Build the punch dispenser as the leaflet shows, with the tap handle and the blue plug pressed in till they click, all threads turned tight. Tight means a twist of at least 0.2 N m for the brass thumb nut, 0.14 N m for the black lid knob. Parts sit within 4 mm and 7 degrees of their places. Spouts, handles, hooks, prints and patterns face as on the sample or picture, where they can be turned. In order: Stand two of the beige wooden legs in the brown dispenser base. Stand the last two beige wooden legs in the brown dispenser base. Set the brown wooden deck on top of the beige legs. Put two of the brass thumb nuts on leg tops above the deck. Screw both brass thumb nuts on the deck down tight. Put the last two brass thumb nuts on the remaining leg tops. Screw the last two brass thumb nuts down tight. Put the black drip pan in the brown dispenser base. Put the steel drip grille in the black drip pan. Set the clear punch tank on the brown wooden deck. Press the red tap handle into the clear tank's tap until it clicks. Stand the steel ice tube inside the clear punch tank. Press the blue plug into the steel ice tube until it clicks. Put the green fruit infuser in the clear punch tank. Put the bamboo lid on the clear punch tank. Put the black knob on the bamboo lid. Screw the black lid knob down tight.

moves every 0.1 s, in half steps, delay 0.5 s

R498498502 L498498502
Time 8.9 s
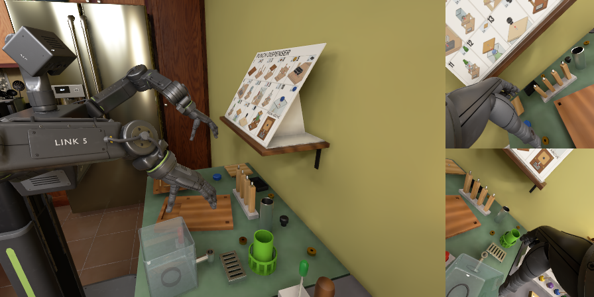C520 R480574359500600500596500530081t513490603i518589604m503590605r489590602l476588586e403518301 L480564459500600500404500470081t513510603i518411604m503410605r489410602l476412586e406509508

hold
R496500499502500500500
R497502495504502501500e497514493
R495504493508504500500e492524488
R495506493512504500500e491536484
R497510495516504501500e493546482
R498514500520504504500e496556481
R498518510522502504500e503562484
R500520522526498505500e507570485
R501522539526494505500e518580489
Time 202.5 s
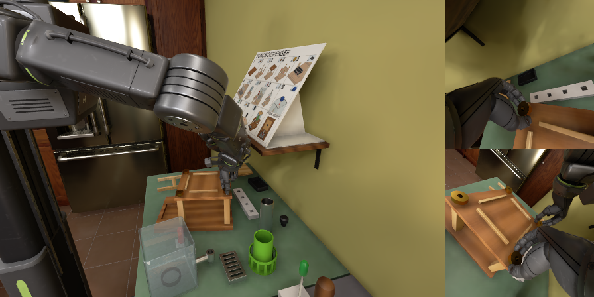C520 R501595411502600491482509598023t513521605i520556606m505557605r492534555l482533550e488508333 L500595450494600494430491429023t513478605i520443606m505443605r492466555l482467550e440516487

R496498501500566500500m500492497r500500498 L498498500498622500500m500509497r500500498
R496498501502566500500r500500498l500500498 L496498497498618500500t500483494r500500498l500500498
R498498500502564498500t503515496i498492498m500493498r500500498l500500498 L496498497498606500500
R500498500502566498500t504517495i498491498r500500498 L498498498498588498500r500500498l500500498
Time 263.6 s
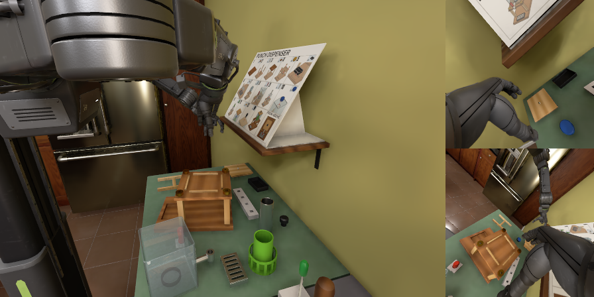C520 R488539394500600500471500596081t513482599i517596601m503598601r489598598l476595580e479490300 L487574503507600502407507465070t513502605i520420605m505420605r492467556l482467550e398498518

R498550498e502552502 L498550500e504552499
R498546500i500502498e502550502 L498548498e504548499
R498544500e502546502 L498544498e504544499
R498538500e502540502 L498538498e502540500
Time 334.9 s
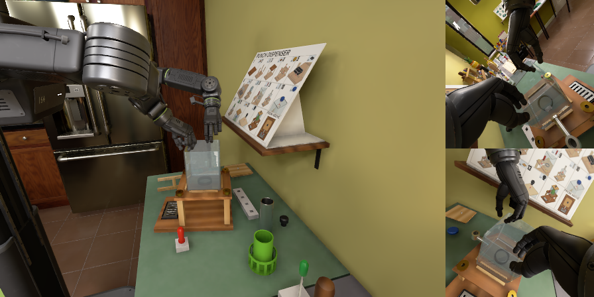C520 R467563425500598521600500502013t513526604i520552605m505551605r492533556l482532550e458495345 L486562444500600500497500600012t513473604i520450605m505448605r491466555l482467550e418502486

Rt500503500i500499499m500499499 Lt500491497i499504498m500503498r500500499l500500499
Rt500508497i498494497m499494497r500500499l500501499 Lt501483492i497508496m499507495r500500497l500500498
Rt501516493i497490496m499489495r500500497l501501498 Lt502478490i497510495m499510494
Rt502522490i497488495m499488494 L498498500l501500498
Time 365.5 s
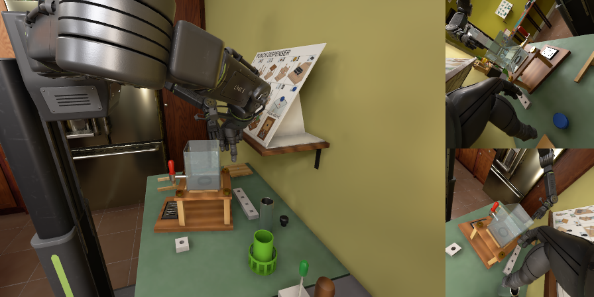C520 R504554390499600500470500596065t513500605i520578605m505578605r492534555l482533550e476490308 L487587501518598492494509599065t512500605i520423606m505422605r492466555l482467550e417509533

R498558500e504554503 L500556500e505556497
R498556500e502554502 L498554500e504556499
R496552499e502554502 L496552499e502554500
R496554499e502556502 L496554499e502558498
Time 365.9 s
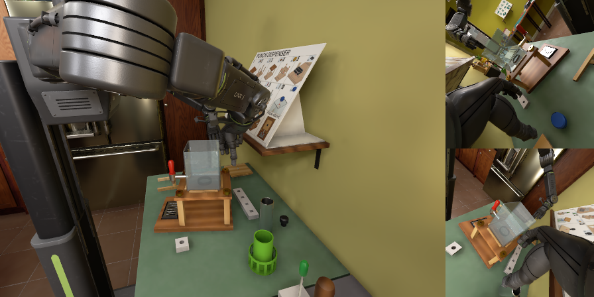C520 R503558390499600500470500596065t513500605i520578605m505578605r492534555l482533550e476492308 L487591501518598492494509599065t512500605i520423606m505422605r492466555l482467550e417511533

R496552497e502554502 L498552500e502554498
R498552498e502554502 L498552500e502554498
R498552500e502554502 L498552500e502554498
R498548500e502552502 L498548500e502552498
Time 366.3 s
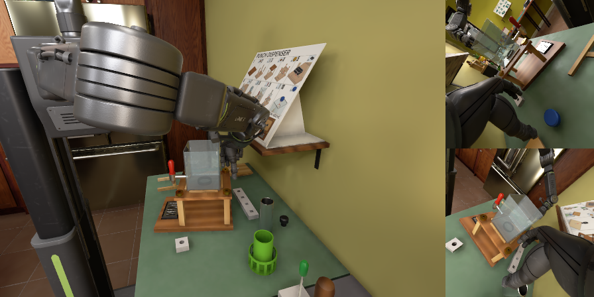C520 R504568390499600500471499596065t513500605i520578605m505578605r492534555l482533550e476501308 L487601501518598492494509599065t512500605i520423606m505422605r492466555l482467550e417521532

R498544500e502548502 L498544500e502548498
R498536500e502542500 L498536500e502542500
Re500532500 Le500530502
hold
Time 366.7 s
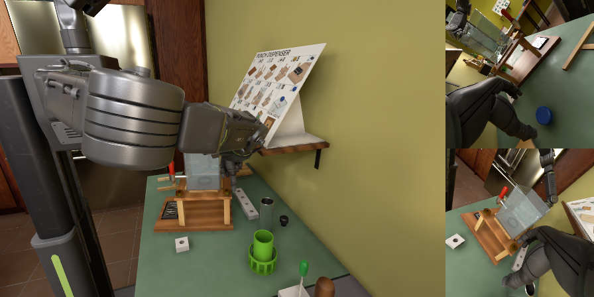C520 R504577390499600500470500596065t513500605i520578605m505578605r492534555l482533550e476511308 L487610501518598492494509599065t512500605i520423606m505422605r492466555l482467550e417530532

hold
L498500498
hold
hold
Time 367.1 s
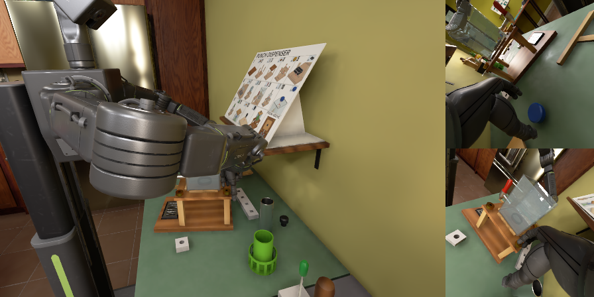C520 R504584390499600500470500596065t513500605i520578605m505578605r492534555l482533550e476519308 L487617501518598492494509599065t512500605i520423606m505422605r492466555l482467550e417538532

hold
R517508497504502501500
R538518495508506501500
R566532496512510502500
R587542504518516503500
R597548516520520504500
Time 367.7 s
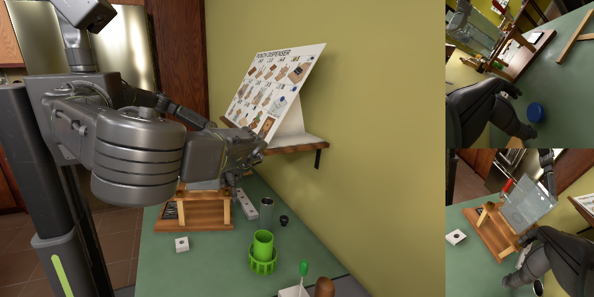C520 R504585390499600500470500596065t513500605i520578605m505578605r492534555l482533550e476521308 L487618501518598492494509599065t512500605i520423606m505422605r492466555l482467550e417540533

R598552533522522502500e539544554
R592550550522526500500e541546563
R582546562522526500500e538548566
R564536561518524499500
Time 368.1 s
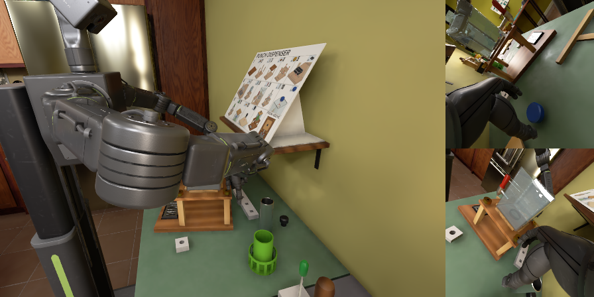C520 R509587390498600504473496596065t513500605i520578605m505578605r492534555l482533550e477523309 L487618501518598492494509599065t512500605i520423606m505422605r492466555l482467550e417540533

R545526553514520501500
R524516535
hold
hold
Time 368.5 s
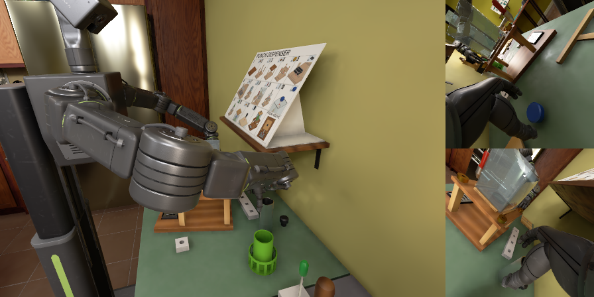C520 R525595395497599516485484597065t513500605i520578605m505578605r492534555l482533550e483530317 L487618501518598492494509599065t512500605i520423606m505422605r492466555l482467550e417540533

hold
hold
hold
hold
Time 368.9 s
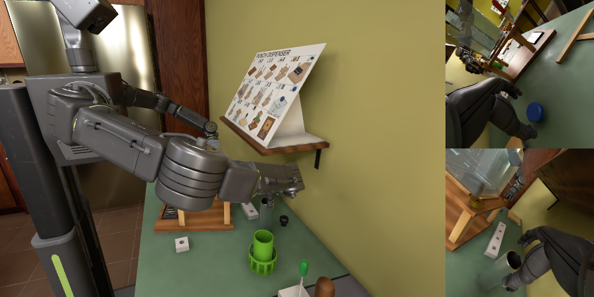C520 R534601404498597525496475597065t513500605i520578605m505578605r492534555l482533550e487536325 L487618501518598492494509599065t512500605i520423606m505422605r492466555l482467550e417540533

hold
R500510502500500498500t500504500i500495500m500495500
R499522504502500498500
R499530504t500504500m500495500
R500532502t500504500i500495500m500495500
R500522500t500504500m500495500
Rt500504500i500495500m500495500
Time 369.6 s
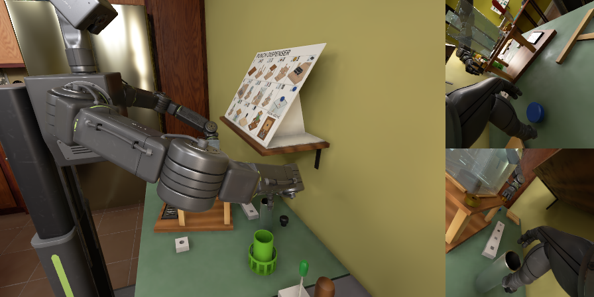C520 R535601405499597525497475597065t513500605i520578605m505578605r492534555l482533550e488536326 L487618501518598492494509599065t512500605i520423606m505422605r492466555l482467550e417540533

Rt500504500i500495500m500495500
Rt500504500i500495500m500495500
Rt500504500i500495500m500495500
Rt500504500i500495500m500495500
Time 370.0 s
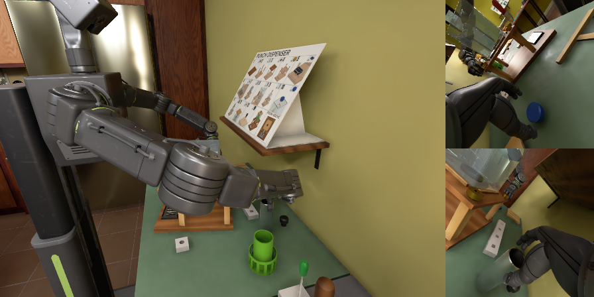C520 R535605406499596526497474596055t513504605i520573605m505572605r492534555l482533550e488539327 L487618501518598492494509599065t512500605i520423606m505422605r492466555l482467550e417540533

Rt499500500i500495500m501500500
Rt500503500i500499500m500499500
Rt500510499i499496499m500496499r500500499l500500499
Rt501518498i499493499m499492498r500500497l500500498
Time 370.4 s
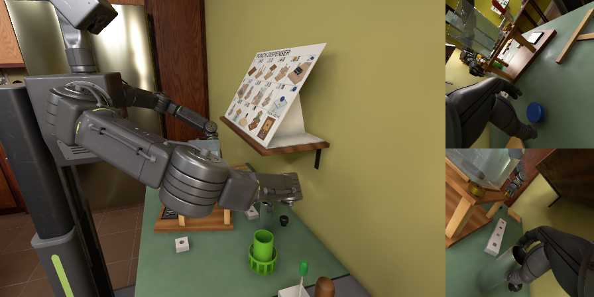C520 R535607406499596526497474596045t513509605i520566605m505566605r492534555l482533550e488540328 L487618501518598492494509599065t512500605i520423606m505422605r492466555l482467550e417540533

Rt501519496i499491498m500491497
Rt502520496i499490498m500490497l500500498
Ri499489498m500489497r500500498l501500498
Ri499490498r500500498
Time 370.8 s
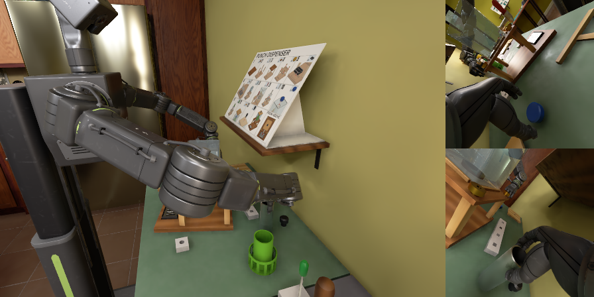C520 R535607406499596526497474596041t513510605i520563606m506564605r492534555l482533550e488540328 L487618501518598492494509599065t512500605i520423606m505422605r492466555l482467550e417540533

Rr500500498l500500498
hold
R491488492r500500498l500500498
R483470484
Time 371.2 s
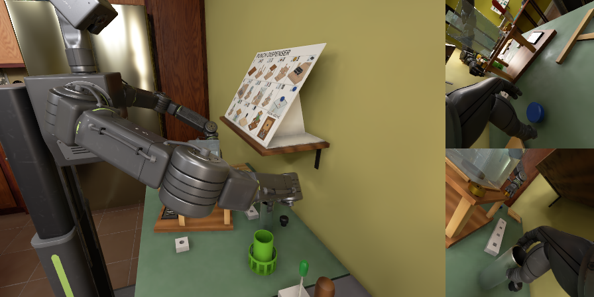C520 R535607406499596526497474596038t513512604i520562605m506563605r492534552l482533547e488540328 L487618501518598492494509599065t512500605i520423606m505422605r492466555l482467550e417540533

R466448467
R447430447500498500500r500501498l500501499e467450429
R432420432e451444413
R422414426e438444409
R419414423500496500500e427450411
R419414423e422454418
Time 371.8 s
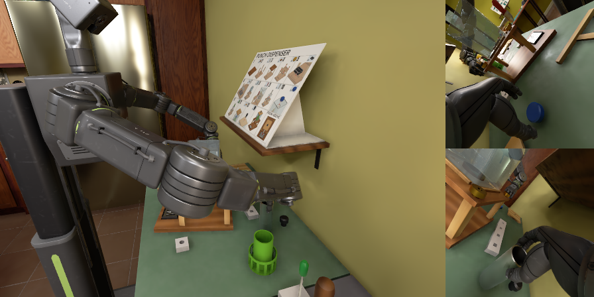C520 R534605405499596526497474596038t513512604i520562605m505563605r492534549l482533545e487539326 L487618501518598492494509599065t512500605i520423606m505422605r492466555l482467550e417540533

R419414422m500491498r499501499l500501499
R419414422
R419412425502496502500
R418410429
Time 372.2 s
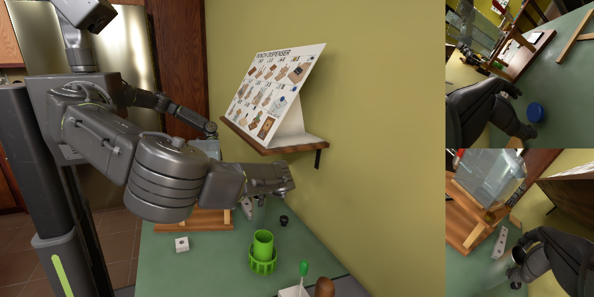C520 R525593395500597526496474596038t513512604i520562605m505563605r492534548l482534544e479530312 L487618501518598492494509599065t512500605i520423606m505422605r492466555l482467550e417540533

R419406446500492502500
R420398471500488502500
R428394505500484502500
R439396541500482502500
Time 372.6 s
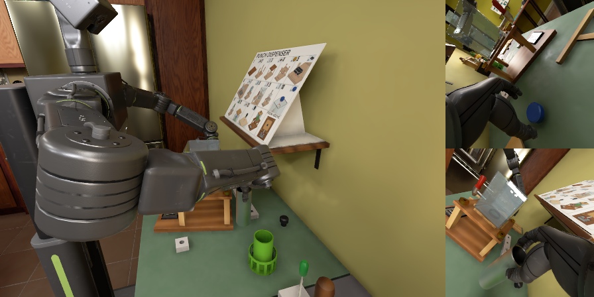C520 R512579382500597526495474596038t513512604i520562605m506563605r491535547l482535543e465523298 L487618501518598492494509599065t512500605i520423606m505422605r492466555l482467550e417540533

R452402572500478502500
R462412594500478502500
R470418606500476500500
R472422613500478500500e606472563
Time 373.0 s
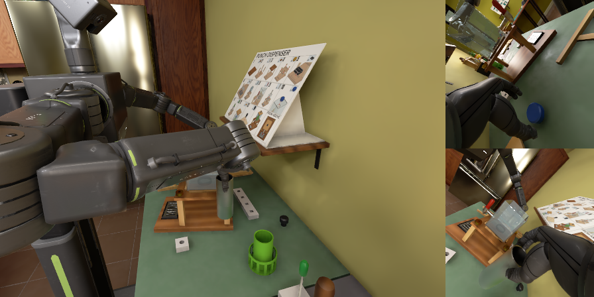C520 R499564373499596526492474596038t513512604i520562605m506563605r491535547l482535543e449520290 L487618501518598492494509599065t512500605i520423606m505422605r492466555l482467550e417540533

R474422613502478500500e606466573
R474422613502478500500e601458580
R474424615502478500500
R474426615502478500500
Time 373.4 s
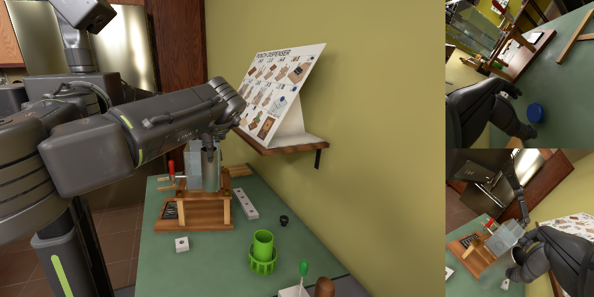C520 R490547382495597525481474595038t513512604i520562605m506563605r491535547l482535543e453519292 L487618501518598492494509599065t512500605i520423606m505422605r492466555l482467550e417540533

R474448615502478500500
R474482615502478500500e572472612
R477528597502482500500
R486576564502488498500
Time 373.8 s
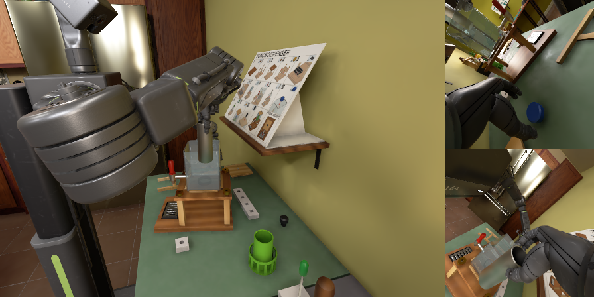C520 R486534401492597524469474592038t513512604i520562605m506563605r491535547l482535543e471513303 L487618501518598492494509599065t512500605i520423606m505422605r492466555l482467550e417540533

R492612531502494498500
R496632509e509556504
R498638498e504560499
R499636496500500500500e503558496
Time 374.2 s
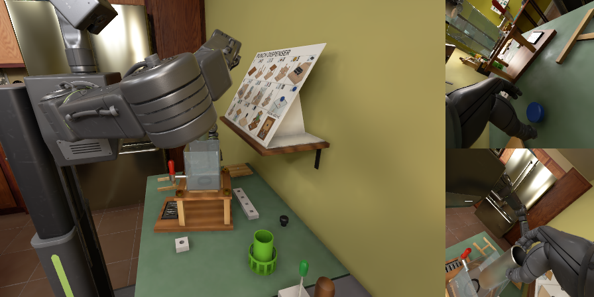C520 R482525421488597523457474587038t513512604i520562605m506563605r491535547l482535543e486507321 L487618501518598492494509599065t512500605i520423606m505422605r492466555l482467550e417540533

R497624495e502552502
R496604497
R496572497
R498540498
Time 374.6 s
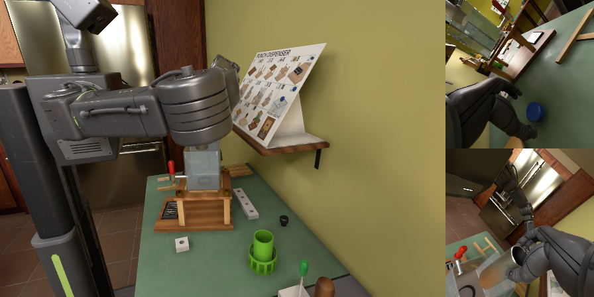C520 R481541430487597523453474584038t513512604i520562605m506563605r491535547l482535543e490512328 L487618502518598492494509599065t512500605i520423606m505422605r492466555l482467550e417540533

R498514498
hold
hold
hold
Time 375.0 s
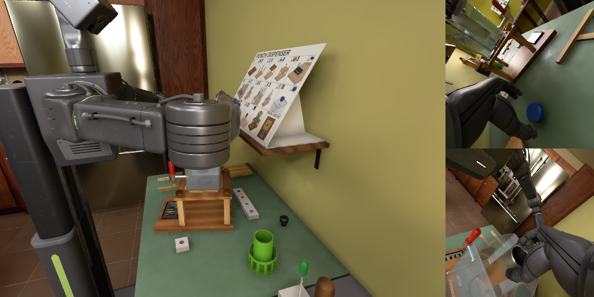C520 R481562429487596523453474584038t513512604i520562605m506563605r491535547l482535543e491521328 L487618501518598492494509599065t512500605i520423606m505422605r492466555l482467550e417540533

hold
hold
R498500498498500498500
R498502498497498495500
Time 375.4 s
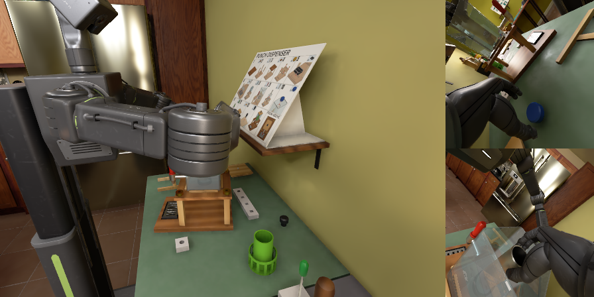C520 R481567429487597523452474584038t513512604i520562605m506563605r491535547l482535543e491523328 L487618501518598492494509599065t512500605i520423606m505422605r492466555l482467550e417540533

R498504498497498493500
R498508500
R498510500499498496500
R498512498
R498514498
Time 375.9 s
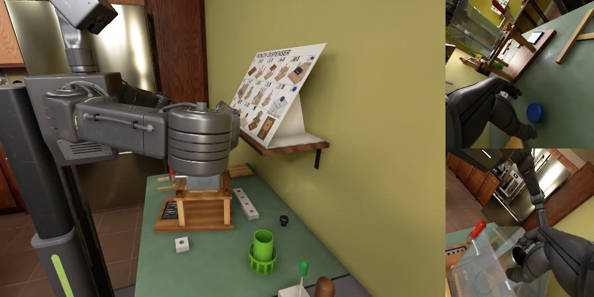C520 R481567429488597522452475584038t513512604i520562605m506563605r491535547l482535543e491523328 L487618501518598492494509599065t512500605i520423606m505422605r492466555l482467550e417540533

R498514498
R496512497
hold
hold
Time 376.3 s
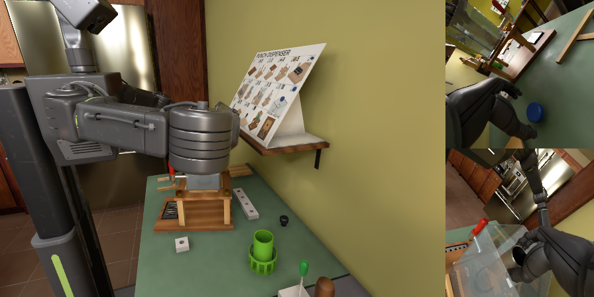C520 R481569429490597521451477584038t513512604i520562605m506563605r491535547l482535543e491523329 L487618501518598492494509599065t512500605i520423606m505422605r492466555l482467550e417540533

hold
Rt500511499i499495500m500495499
Rt500501500i500499500m500499500
Rt500499500i500501500m500501500
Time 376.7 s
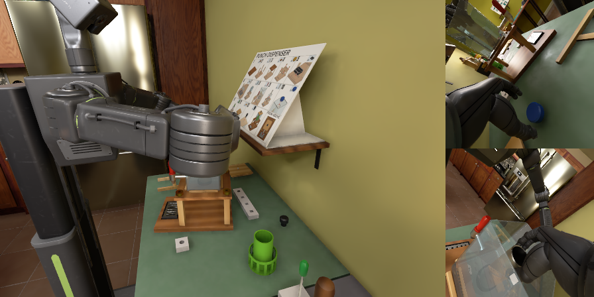C520 R481571429491597521450477584038t513512604i520562605m506563605r491535547l482535543e491524329 L487618501518598492494509599065t512500605i520423606m505422605r492466555l482467550e417540533

Rt500499500i500501500m500502500
Rt500498500i500502500m500502500
Rt500498500i500503500m500503500
Rt500496500i500507500m500506500r500499502l500499501
Rt500498500r500499505l500498505
Rt500499500i499504500r500499504l500499504
Rl500499502
R498486500t500501500r500500502l501499502 L501504496
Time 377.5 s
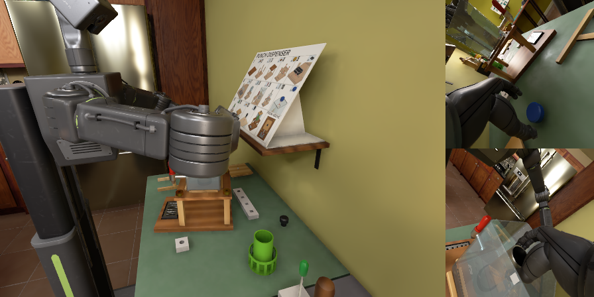C520 R481572429491597521450477584042t513510605i521564606m506565606r491535547l482535543e491524329 L487618501518598492494509599065t512500605i520423606m505422605r492466555l482467550e417540533

R498462498l501499503 L504516491500502500500
R501432494l501499502 L507526485
R503406486r500500502l500500502e494454489 L509532483500504500500
R511406463500500498500 L507526483
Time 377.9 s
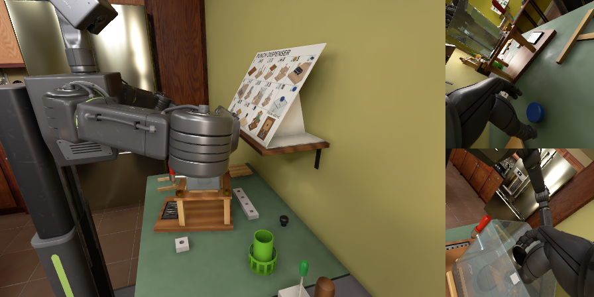C520 R481572429491597521450477584051t513507605i520571606m506571606r491534551l481533546e491524329 L487618501518598492494509599065t512500605i520423606m505422605r492466555l482467550e417540533

R526434430499502494500r500500502 L504516491
R538470399500502492500
R545500382498502491500r500500501
R548520377498502491500
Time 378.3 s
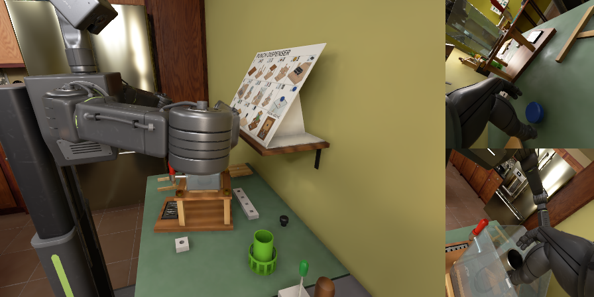C520 R481567429491597521450477584050t513508605i520571606m506571606r491534553l482532549e491522328 L488620501518598492495509599065t512500605i520423606m505422605r492466555l482467550e418541532

R551534379496504491500
R556546387496506491500e442512440
R561558395496508491500e448510451
R565570406496510491500e462510466
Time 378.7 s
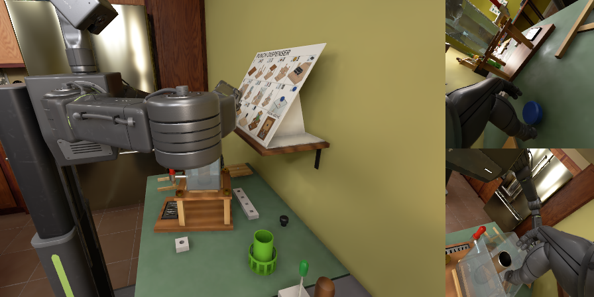C520 R485555420494598521450479584050t513508605i520571606m506571606r491534555l482532550e486517320 L489624499518598492497509600065t512500605i520423606m505422605r492466555l482467550e421544530

R567580415496512491500
R569588426495514493500
R569594438495516493500
R570598444496516491500
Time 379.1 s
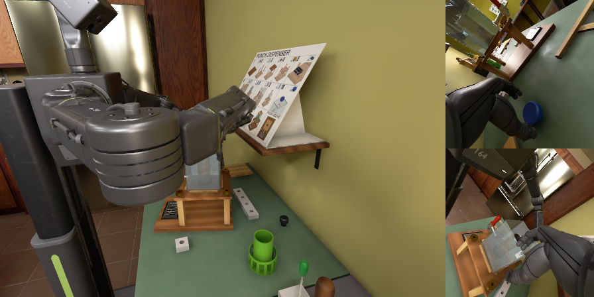C520 R494559400499598520451482586050t513508605i520571606m506571606r491534555l482533550e475520307 L489624499518598492496509600065t512500605i520423606m505422605r492466555l482467550e421544530

R571602448496516491500
R571602450496516491500
R568602452498516491500
R559596458497514493500
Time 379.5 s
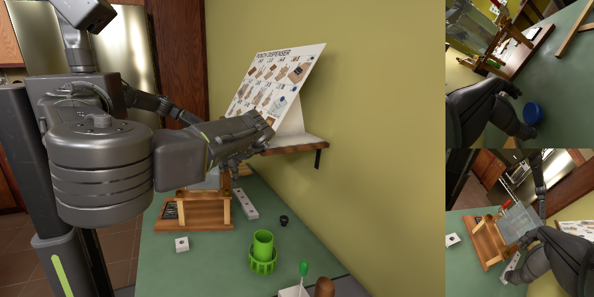C520 R505571385504598518456485589050t513508605i520571606m506571606r491534555l482533550e469522302 L489624499518598492496509600065t512500605i520423606m505422605r492466555l482467550e421544530

R542584469497512493500
R526562483e519516520
R512534492e512506512
R503514496e507502507
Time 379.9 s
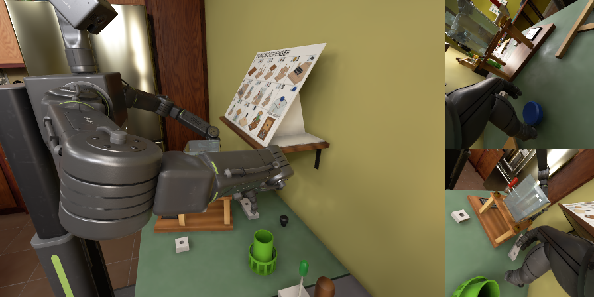C520 R518588376510598516464489593050t513508605i520571606m506571606r491534555l482533550e470527303 L489624499518598492496509600065t512500605i520423606m505422605r492466555l482467550e421544530

hold
hold
hold
hold
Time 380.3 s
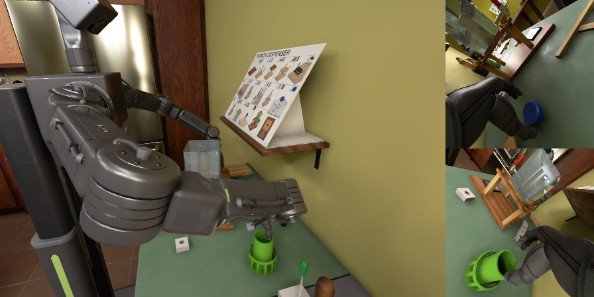C520 R526603370513598514470490595050t513508605i520571606m506571606r491534555l482533550e473532306 L489624498518598492496509600065t512500605i520423606m505422605r492466555l482467550e421544530

hold
R498498502
hold
L500498500
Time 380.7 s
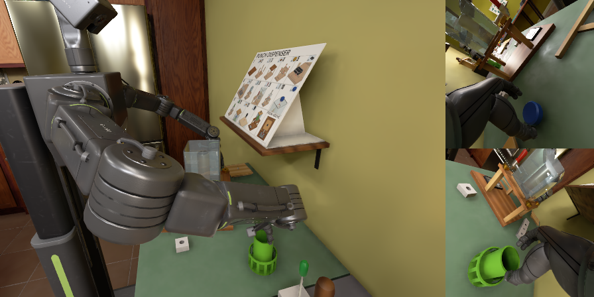C520 R527605370514598513471491595050t513508605i520571606m506571606r491534555l482533550e474532307 L489624499518598492496509600065t512500605i520423606m505422605r492466555l482467550e421544530

R498498502
hold
hold
hold
Rt500494500i500506500m499506500
Rt500488500i500511500m499511500
Ri500511500m500511500
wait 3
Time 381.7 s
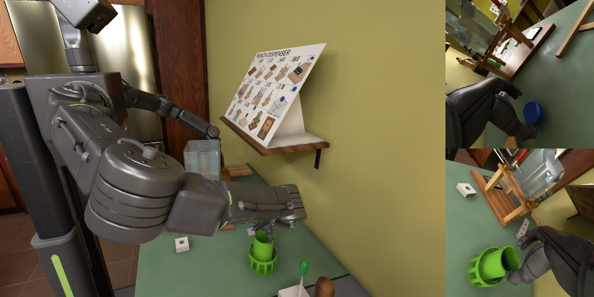C520 R527605370514598513471491595050t513508605i520571606m506571606r491534555l482533550e474532307 L489624499518598492496509600065t512500605i520423606m505422605r492466555l482467550e421544530

hold
hold
hold
hold
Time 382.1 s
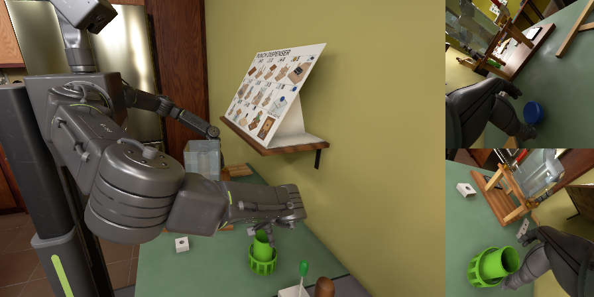C520 R527605370514598513471491595073t513497605i520582606m505582606r491534555l482533550e474532307 L489624499518598492496509600065t512500605i520423606m505422605r492466555l482467550e421544530

R496520501t500505500i500496500m500496500 L496520499t500495500i500503500m500505500
R496538501 L496538499
R496536501i500496500m500496500 L496538499t500495500m500505500
Rt499504500i500496500m500496500 Lt500495500i500503500m500505500
Rt499504500m500495500 Lt500495500i500503500m500505500
Rt500504500i500496500 Li500503500m500505500
Rt500504500i500497500m500495500 Lt500496500i500503500m500505500
Rt500504500i500496500m500495500 Lt500496500i500503500m500505500
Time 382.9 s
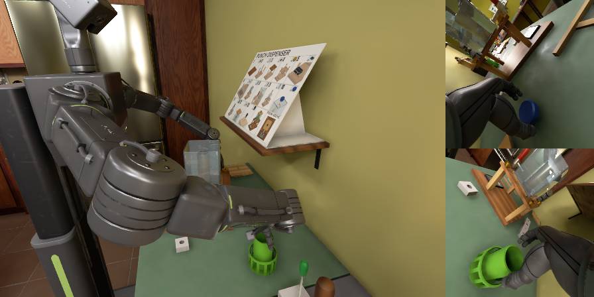C520 R526608370514598514471491595066t513500605i520579606m506580606r491534555l482533550e474533307 L489628498518598492497509600058t513496605i520425606m505426605r492466555l482467550e421546529

R498500500t500504500m500495500 Lt500496500i500504500m500505500
Rt500504500i500496500m500495500 Lt500496500m500505500
Rt500504500i500496500m500498500 Lt500501500i500504500m500501500
Rt500499500i500496500m500500499 Li500505500
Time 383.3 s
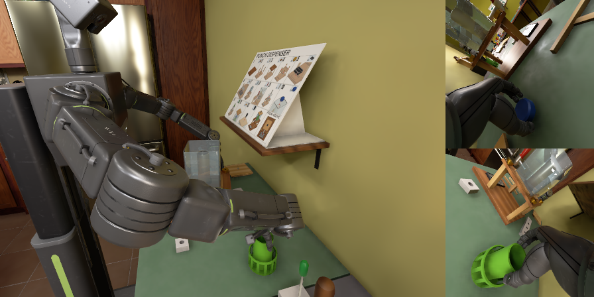C520 R526610370514598514471491595058t513504605i520575606m506575606r491534555l482533550e474534308 L489629499518598492496509600049t513491605i520428606m505431605r492466555l482467550e422547528

Ri500499500 Li500505500
Rt500506500i500498500m500496499 Li500506500
Rt501515499i500495499m500492499r500500498l501501498 Li500506500
Rt501520497i500492499m500490498 Lt500495499i500502499m500503499
Rr500500498 Lt501488499i500504499m500505499r500500498l500500498
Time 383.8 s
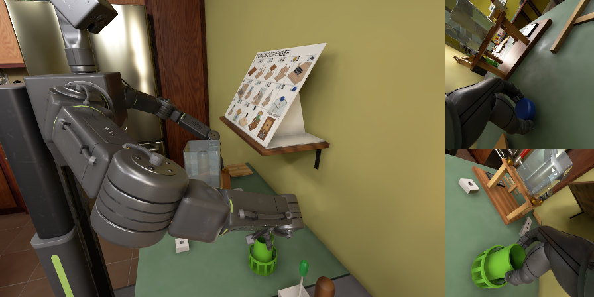C520 R526610370514598514471491595050t513508605i520570606m506570606r491534555l482533550e474534308 L489629499518598492496509600042t513489605i519433606m505436606r492466555l482467550e422547528

Rt501519497i499491499m499489498r500500498l501500498 Lt501484498i500505498m500507498l501500498
Rr500500498 Lr500500497
Rr500500498l500500498 Li499508498m500507498l501499498
R498490500r500500498l500500498 L498484500i499508499r500500498
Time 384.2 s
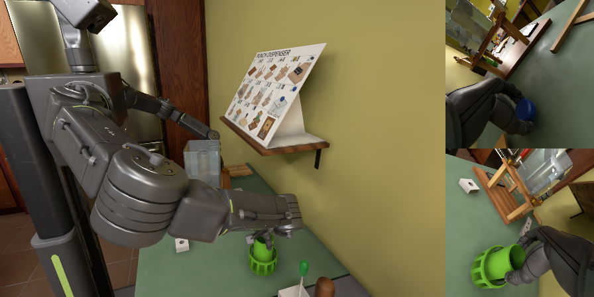C520 R526610370514598513471491595049t512508605i520569606m506569605r491534555l482533550e474534308 L489629499518598492496509600041t513491605i520438606m505436606r492466555l482467550e422547528

R498476500 L496460497r500500498l500500498
R498464500r500500498l500500498 L495428493500502500500r500500498l500500498e488456522
R498460500 L490398486500506500500e485440528
R498464500 L485376473500510500500t501485498r500500498l500500498
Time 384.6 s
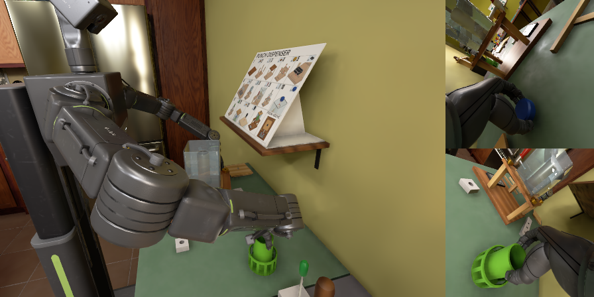C520 R526610370514598513471491595047t513509604i520569605m505569605r492534552l483533547e474534308 L489629499518598492496509600038t513488604i520438605m505437605r492466554l482467548e422547528

Rr500501498l500501499 L479370459500516500500t501483497i499509498m500508498r500500498
L474372446500520500500t501481497l500499498
L470378435500524502500i499510498m500509498r500499498
L465382426500528502500e499452508
